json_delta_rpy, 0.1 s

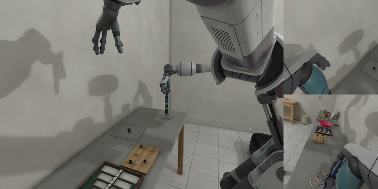R 670 -281 240, -24 7 -97, 10 99 4, 7, tips 24 38 133, 27 75 135, 9 56 78. L 544 425 637, 0 0 -100, -100 0 0, 119, tips 21 14 152, 30 -130 154, 6 -130 154. Camera -7 860 622, 63 -73 -28, -77 -64 -5

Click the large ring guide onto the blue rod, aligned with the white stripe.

{"right": {"position": {"x": 0.0, "y": -0.1, "z": -1.7}, "grip": 0.00}}
